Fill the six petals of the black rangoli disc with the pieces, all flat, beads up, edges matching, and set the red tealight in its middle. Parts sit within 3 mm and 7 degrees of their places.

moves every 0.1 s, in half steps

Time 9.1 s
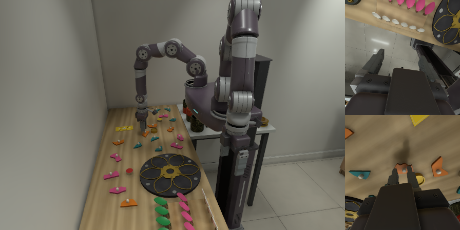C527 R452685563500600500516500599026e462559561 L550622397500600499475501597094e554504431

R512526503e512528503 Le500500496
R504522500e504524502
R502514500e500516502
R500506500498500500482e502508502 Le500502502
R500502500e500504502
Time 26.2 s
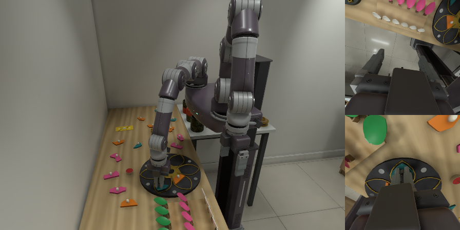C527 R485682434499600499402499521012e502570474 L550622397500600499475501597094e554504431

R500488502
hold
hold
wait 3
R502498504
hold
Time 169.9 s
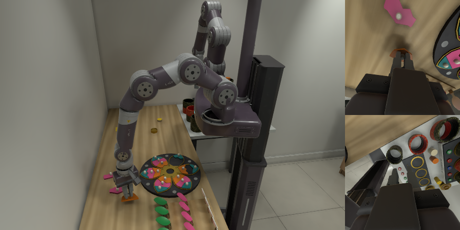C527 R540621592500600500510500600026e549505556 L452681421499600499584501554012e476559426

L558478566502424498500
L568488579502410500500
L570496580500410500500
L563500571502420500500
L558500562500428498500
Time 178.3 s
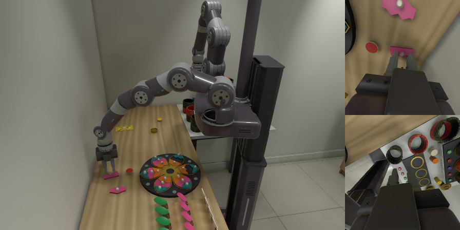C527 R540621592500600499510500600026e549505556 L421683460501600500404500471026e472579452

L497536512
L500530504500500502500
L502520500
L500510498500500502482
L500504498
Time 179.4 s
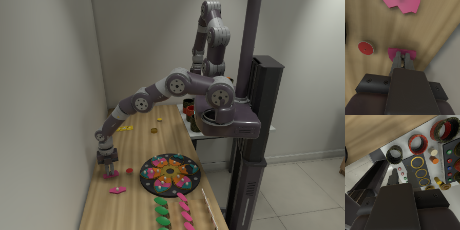C527 R539621592500600499510501600026e549505556 L420688462500600500404500471012e472584453

L525450507500512500500
L554458516500520498500
L583470524500526498500
L604482532500532498500
L617492537500536498500
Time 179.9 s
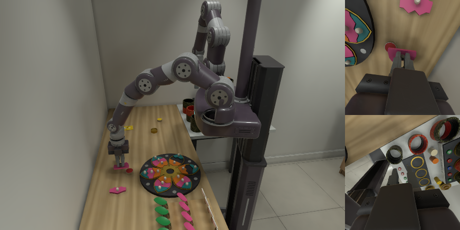C527 R540621592500600499510500600026e549505556 L437678467499600499400499490012e478565458

L623498538502538498500
L625500538502538498500e550466534
Re502500498 L625500538500538498500e555474536
L623500538500538498500
L623502538502538498500
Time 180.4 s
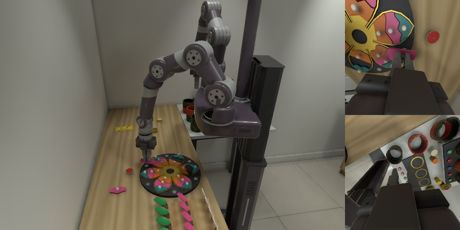C527 R540621592500600499510501600026e549505556 L469679478499600499403499525012e491556468

L623500538502538498500
L617500535500534498500
L606502532500532498500
L590502526502528498500
Re498500500 L571500520502522498500e522494550
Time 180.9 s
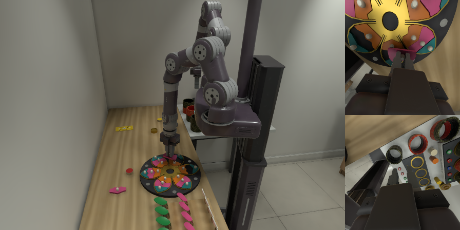C527 R540621592500600499510501600026e549505556 L496679487499600499414500551012e507553479

L550500512500514500500e511494543
L529502505500508500500e509500527
L512506501e505504511
L502506502e499506506
L500504500e495506507
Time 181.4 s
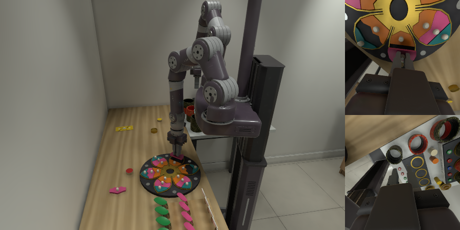C527 R540621592500600499510501600026e549505556 L505680490500600500419500559012e509553486

Re500498500 L500502498e493502509
hold
L502500498
hold
hold
hold
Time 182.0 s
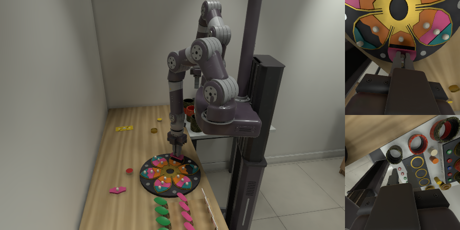C527 R540621592500600499510501600026e549505556 L505680490500600500419500559012e508554487

hold
L500500498
L500500496
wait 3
L500506498
L502514498
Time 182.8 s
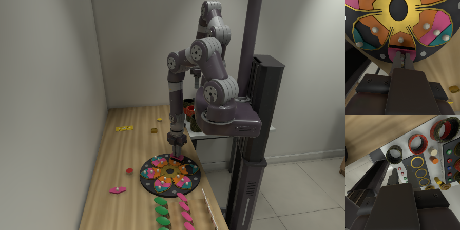C527 R540621592500600499510501600026e549505556 L505681490500600500419500559012e507554487

L502516498
L500514498
L500510498
L502508498
L500508498
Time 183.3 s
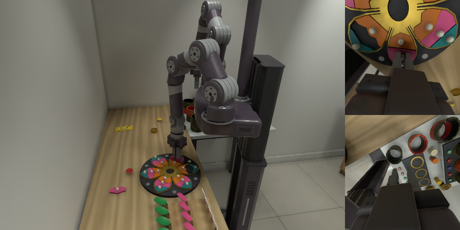C527 R540621592500600499510501600026e549505556 L505685490500600500419500559012e507558488

L500508498
hold
L502504498
L502506498
L500506498
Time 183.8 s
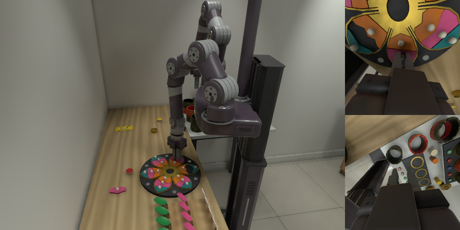C527 R540621592500600499510501600026e549505556 L505687490500600500419500559012e507560488

hold
hold
L500500498
hold
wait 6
L500500498500500500510
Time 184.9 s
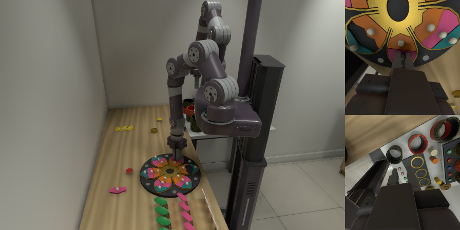C527 R540621592500600499510501600026e549505556 L505687490500600500419500559012e507560488

L500500498500500500507
hold
hold
L502496498
L502486498
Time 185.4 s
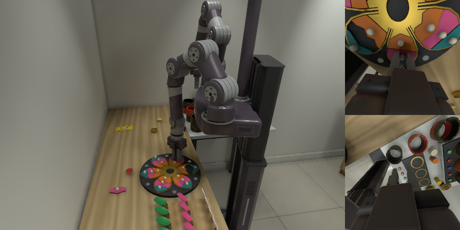C527 R540621592500600499510501600026e549505556 L505687490500600500419500559019e507560488

L498476496500504500500
L487470491500512500500
L472470485500524500507
Re500500498 L446478472500542500500e452478471
Re500500496 L425486461500558500500e427486464
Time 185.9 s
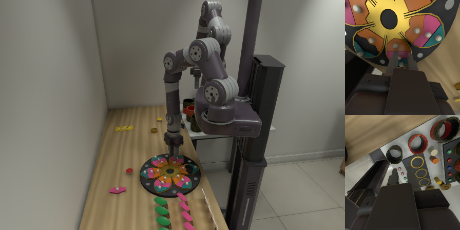C527 R540621592500600499510501600026e549505556 L499680486500600500431500573026e502553483

Re500502496 L406492451500570498500e416492453
L399496447500576498500
L395498446502578500500
Re500500502 L395498446500578500500e452506433
L391496446500578500500e464510432
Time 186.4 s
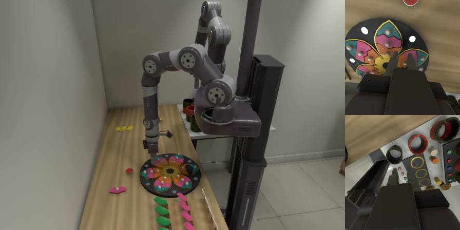C527 R539621592500600499510501600026e549505556 L472679472501600500494500600026e483553468

Re500500502 L391494446502580502500e468514437
L393496442500580502500
L393496442500578502500
L391496442500580500500
L393498444498578500500
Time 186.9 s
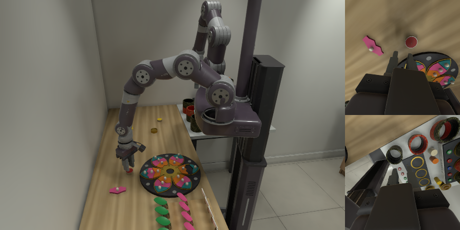C527 R540621592500600499510501600026e549505556 L442678457501600501563499578026e474559452

L401498449498572502500
L412496454500566502500
L427496462500556502500
L444498470500542502500
L461500480500526502500
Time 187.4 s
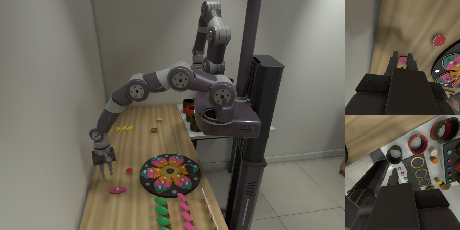C527 R539621592500600499510500600026e549505556 L421677446501600500594499533026e469570444

L477500489500514502500
L491498495498506502500
hold
hold
hold
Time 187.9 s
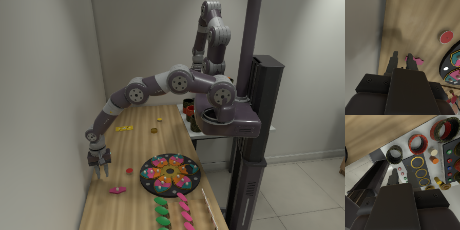C527 R540621592500600499510500600026e549505556 L418677445500600499596500527026e468572443

hold
B498500500
B489502500
L502498500 B475506500
B463508500
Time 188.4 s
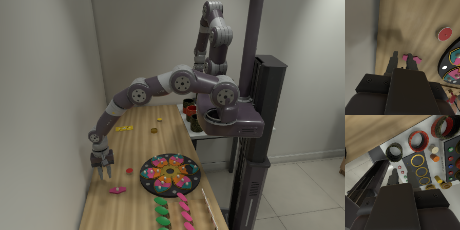C527 R545621591501600499510501600026e554505554 L423678443501600499596500527026e473571442

B460509500
B466507500
B481504500
hold
hold
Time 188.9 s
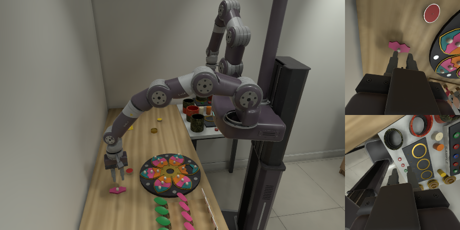C527 R558621586500600500510500600026e567505550 L437677439500600500596500527026e486572438

hold
hold
hold
hold
hold
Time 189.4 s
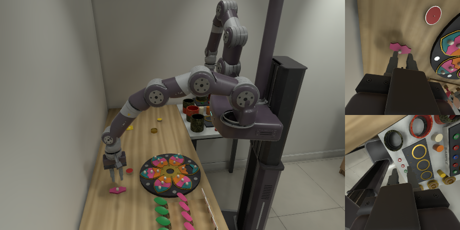C527 R558621586500600500510500600026e567505550 L436677439500600500596500527026e486572438

hold
hold
L499512494
L500524486
L502536482
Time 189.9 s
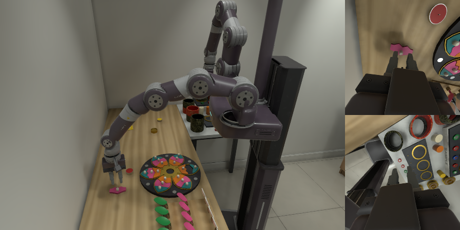C527 R557621586500600499510501600026e567505550 L435681437500600499596500527026e486575437

L498542484
L499540490
L500534496
L500522498
L504512500500500500482
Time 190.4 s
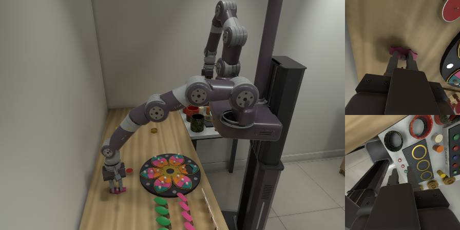C527 R557621586500600499510500600026e567505550 L435690435500600499596500527021e486586436

L502504500
L502500500
hold
L502498500500500502496
L502486500
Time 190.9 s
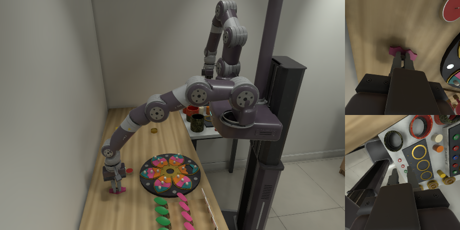C527 R557621586500600500510500600026e567505550 L435690435500600499596500527012e486586436

L504472500500498500500
L513456505500490500500
L527450511500480500500
L557456522500466498500
L588470532500454498500
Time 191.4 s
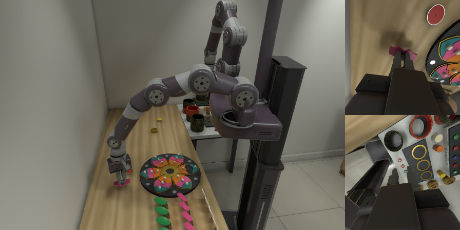C527 R557621586500600500510500600026e567505550 L443680439499600499589501545012e487571437

L610484541500446498500
L620492546500440500500
L624498548500438500500
L626500548502436498500
L626500548502436498500
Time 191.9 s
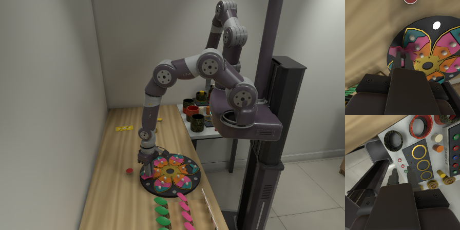C527 R557621586500600500510500600026e567505550 L474679452499600499552501586012e495556447

L626500548500436498500
Re500500502 L626500548500438500500e558490550
Re500500504 L624502548500438500500e586498544
Re500500504 L620502542500440500500e599502537
L613502539500444500500
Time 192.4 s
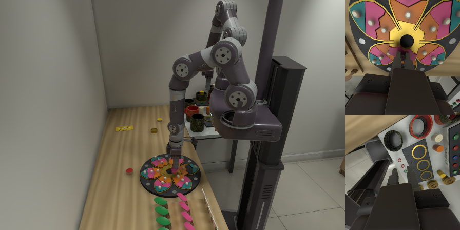C527 R558621587500600499510501600026e567505551 L503679464500600500503500600012e514553459

L594502531498452500500
L571502524498462498500
L545500521502476498500
L527500511502486498500
L513502505
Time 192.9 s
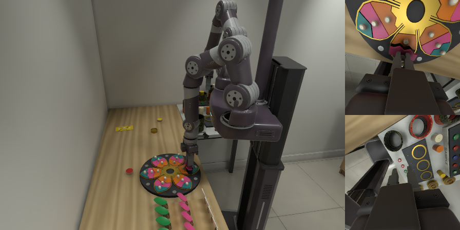C527 R558621587500600499510501600026e567505551 L521680470500600499474501596012e526553466

L504504502
L498504500
L500504498
Le511504493
Le511502493
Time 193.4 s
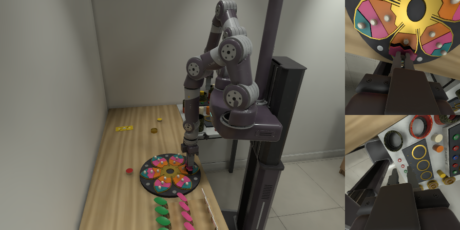C527 R558621587500600499510501600026e567505551 L521681470500600500473500596012e528555465

Le511500493
Le509502495
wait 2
L500504498500498500500
L502510496500496502500
L502514496
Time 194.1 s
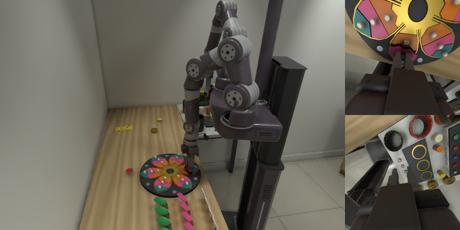C527 R558621587500600499510501600026e567505551 L521682470500600499472501596012e527556465

L500514498
L500510500
L500508498
L500508498
L500506498
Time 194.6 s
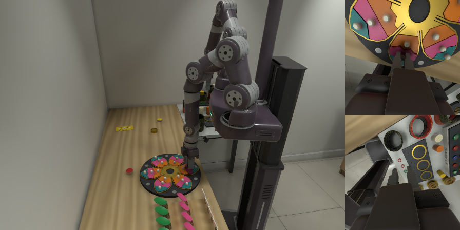C527 R558621587500600499510501600026e567505551 L521686470500600500471500596012e527559466

L502506500
L500506500
L500506498
L500504498
hold
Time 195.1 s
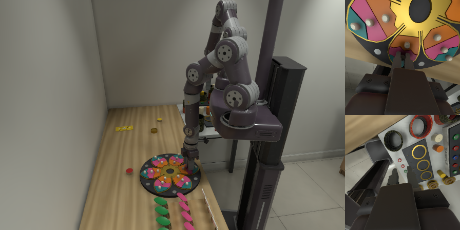C527 R558621586500600499510501600026e567505551 L521687470500600500471500596012e527561466

hold
hold
L502502498
L500504500500500500510
L502502500500500498507
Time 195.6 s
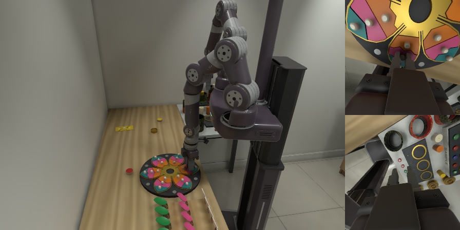C527 R558621586500600499510501600026e567505551 L521687470500600499471500596022e527561466

hold
L500500498
L500498498
L500486498
L496474498
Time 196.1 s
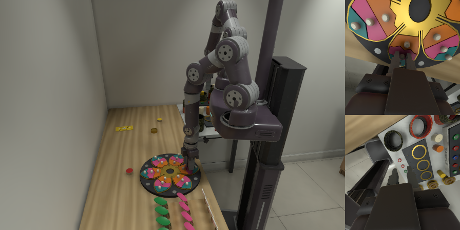C527 R558621587500600499510501600026e567505551 L521686470500600499471501596019e528560465

L482468498
L463470496500500500537
L431478496
Re500500498 L405488495e404488505
Re500500496 L398496492e396496504
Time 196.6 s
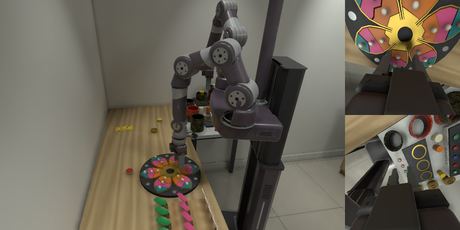C527 R558621587500600499510501600026e567505551 L507680470500600500471500596056e515553465

L405500493
L417502494
L443500495
L463498496
L470498498500500502500
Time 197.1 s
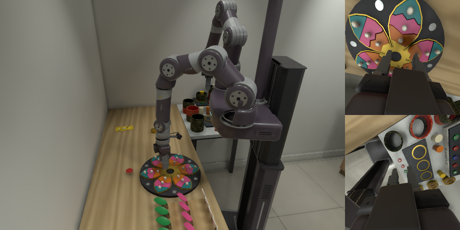C527 R557621586500600499510501600026e567505550 L487680468500600499471501596056e501554463

L470498500
L472500499
L476500499502500500500
L473500497
L473498495500500500500
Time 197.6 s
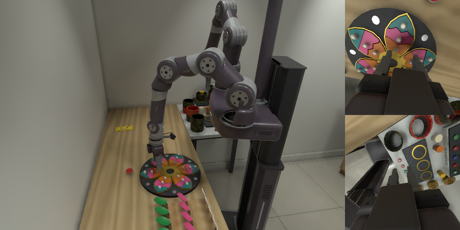C527 R557621587500600499510501600026e567505550 L480680468501600500471500596056e498556461

L463498496
L427500495
L390500493
L378500492
L386500493
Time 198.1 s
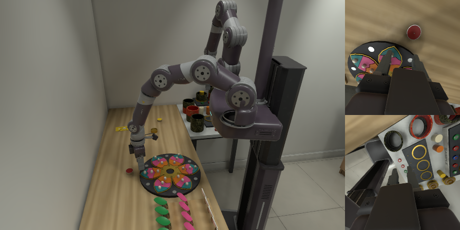C527 R557621586500600499510501600026e567505550 L455680467501600500471500596056e492563457

L405498493
L427498495
L451498496
L474498499
L488498499
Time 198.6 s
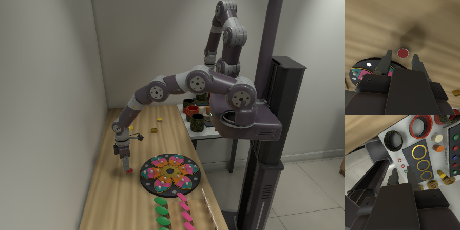C527 R557621586500600499510501600026e567505550 L440680466501600500472500596056e488574454

hold
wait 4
L504500500
hold
hold
hold
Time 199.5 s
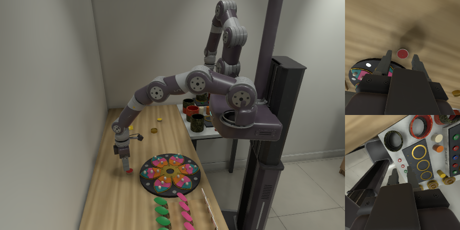C527 R557621586500600499510501600026e567505550 L440680466501600500472500596056e488574454

L508508503
L515518506500500502500
L517530506
L513534507
L508534503
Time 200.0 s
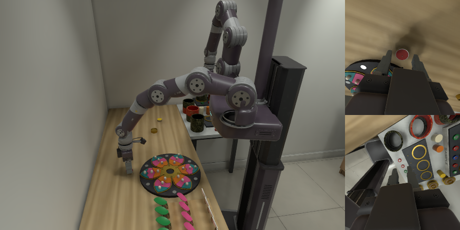C527 R557621586500600499510501600026e567505550 L443687468500600500472500596056e489578455

L504528500500500500500
L502518498
L502510498500500500479
hold
L502500500
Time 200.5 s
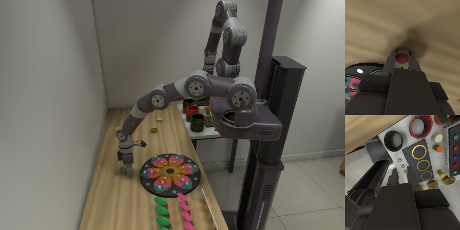C527 R557621586500600499510501600026e567505550 L443691468500600500472500596037e489583455

hold
L502496498
L502488498
L502476498
L508462499
L518454498
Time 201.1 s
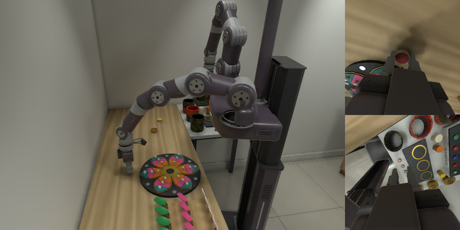C527 R557621586500600499510501600026e567505550 L443688468500600500472500596037e489578456

L540458497
L568468496
L594480497
L610490497
L618496494
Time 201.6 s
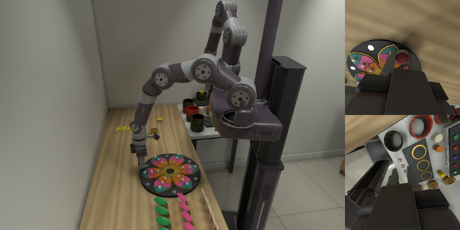C527 R557621586500600499510501600026e567505550 L460680467499600500471500596037e494560458

L616498494
L610500495
L600500496
L582500496
L562500497
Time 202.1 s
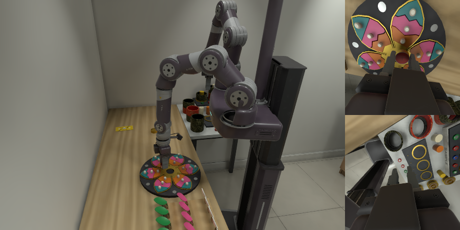C527 R557621587500600499510501600026e567505550 L490680467499600500472500596037e501554462

Re500500502 L542502497e523500503
L526502497e518502502
L514502496e508504501
Re500500500 L504504498e504506500
L500506498
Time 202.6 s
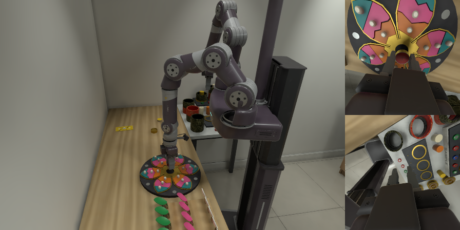C527 R558621586500600499510501600026e567505550 L496681466500600500471500596037e505555462

hold
hold
hold
L502506496
Re500500502 L501514494e505516495
L502516496
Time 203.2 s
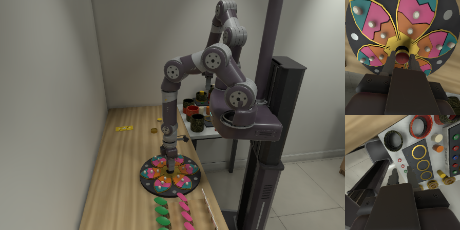C527 R557621587500600499510501600026e567505551 L496683466500600500472500596037e505557462

L500512498
L500510498
L502508498
L502508498
L500506500
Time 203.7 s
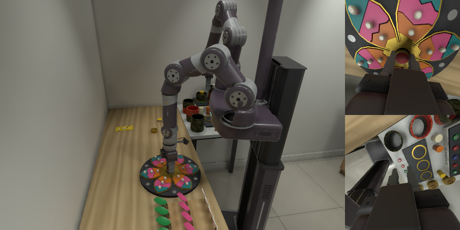C527 R557621587500600499510501600026e567505551 L496686466500600500472500596037e505560462

L500506500
L502504498
L502506498
L502506498
hold
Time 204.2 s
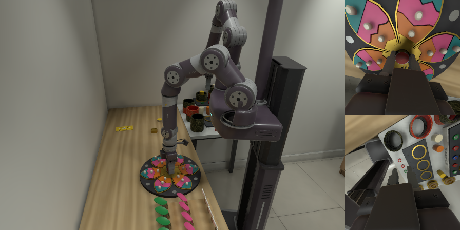C527 R557621586500600499510500600026e567505551 L496687466500600500471500596037e505561461

hold
hold
hold
L502500500
hold
L502500502498500504500
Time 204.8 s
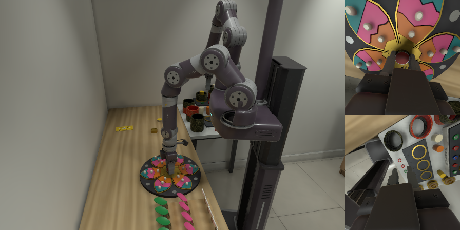C527 R557621586500600499510501600026e567505551 L496687466500600500471500596037e505561461

Re500500502 L502500500495500509500e565512486
L502502498491500513500
L502502498491500513500
L502502498
L502504498e498502504
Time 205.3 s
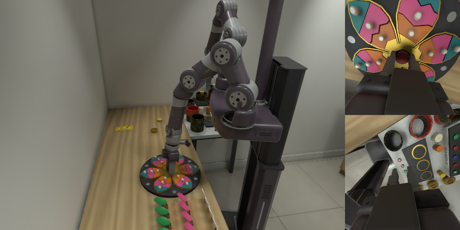C527 R558621587500600499510501600026e567505551 L496687466491599494471503596037e520565458

hold
hold
hold
hold
hold
